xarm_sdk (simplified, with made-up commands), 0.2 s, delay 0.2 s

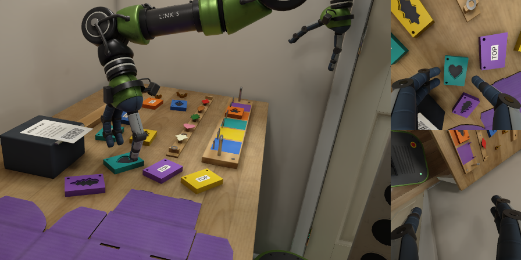R 230 -225 207, 41 0 -91, 91 0 41, 126, tips 0 -75 146, 12 74 147, -12 74 147. L 378 423 46, 0 0 -100, -97 23 0, 59, tips 0 39 146, 12 -37 147, -12 -37 147. Base. Camera -105 880 373, 52 -76 -39, -80 -59 9
right.set_servo_cartesian([230.4, -224.6, 207.2, 155.8, 0.0, 90.1])
right.set_gripper_position(850)
right.move_thumb(0.0, -74.9, 145.6)
right.move_index(11.5, 73.7, 146.7)
right.move_middle(-11.5, 73.7, 146.7)
left.set_servo_cartesian([377.8, 422.7, 46.2, -179.9, -0.2, -103.2])
left.set_gripper_position(395)
left.move_thumb(0.0, 38.6, 145.8)
left.move_index(11.5, -37.0, 146.9)
left.move_middle(-11.5, -37.1, 146.7)
base.move(0.0, 0.0, 0.0)

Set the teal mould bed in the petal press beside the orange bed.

right.set_servo_cartesian([230.6, -224.6, 207.2, 155.8, 0.0, 90.1])
right.move_index(11.5, 73.6, 146.8)
right.move_middle(-11.5, 73.6, 146.8)
left.set_servo_cartesian([378.3, 422.9, 43.9, -180.0, -0.1, -103.2])
left.set_gripper_position(396)
left.move_thumb(0.0, 38.9, 145.8)
left.move_index(11.5, -37.4, 146.9)
left.move_middle(-11.5, -37.5, 146.7)
